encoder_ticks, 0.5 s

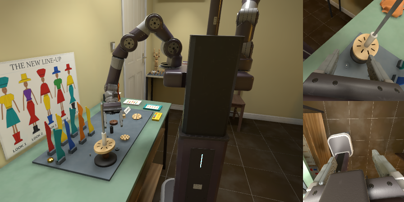R joints 20 8 25 128 0 19 -20, 303 -279 350, 0 0 -100, 0 -100 0, 94. L joints 104 41 74 49 109 -51 160, -177 466 165, -69 -24 -68, -33 94 0, 72. Torso joints 883. Base. Camera -1003 197 621, 93 8 -35, 10 -99 2
2281,2141,2330,3502,2047,2268,1816,94,3231,2515,2889,2607,3288,1471,3865,72,883,0,0,2048

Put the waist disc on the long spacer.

2282,2141,2329,3502,2049,2268,1813,94,3052,2672,2886,2540,3395,1443,3985,72,883,0,0,2048
